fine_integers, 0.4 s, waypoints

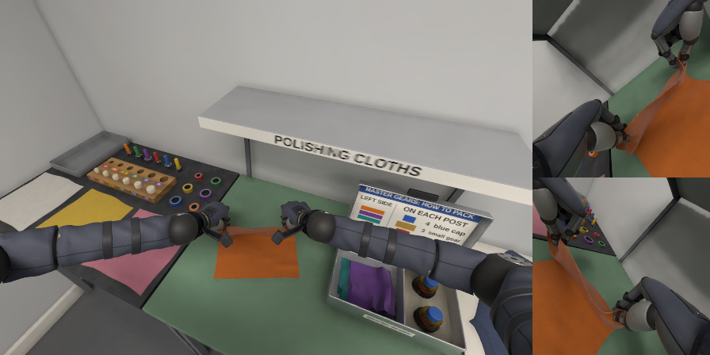R 571 -67 103, 18 6 -98, 92 34 19, 0, tips 15 41 125, 22 50 126, 6 47 125, -10 43 56, -22 42 51. L 568 135 103, 19 -4 -98, -92 35 -19, 0, tips 17 -44 125, 24 -51 126, 6 -46 125, -10 -43 56, -22 -41 51. Head 0 43. Camera 133 0 721, 73 0 -68, 0 -100 0
57145,-6699,10268,17237,24821,2342,0,1512,4109,12519,2172,5048,12568,596,4738,12538,-1005,4281,5603,-2186,4155,5085,56762,13457,10320,-16984,24708,-2071,0,1666,-4355,12547,2446,-5084,12584,614,-4575,12515,-975,-4269,5588,-2178,-4146,5103,1,7498

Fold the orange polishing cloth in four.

53631,-6790,8125,17404,24424,2817,11,1845,7252,11009,1926,3387,11810,439,3352,11688,-997,4238,5607,-2110,4036,5172,53227,13418,8168,-17131,24408,-2722,55,1830,-7625,11001,1911,-3465,11821,433,-3332,11680,-1066,-4258,5597,-2118,-4084,5168,-1,7497
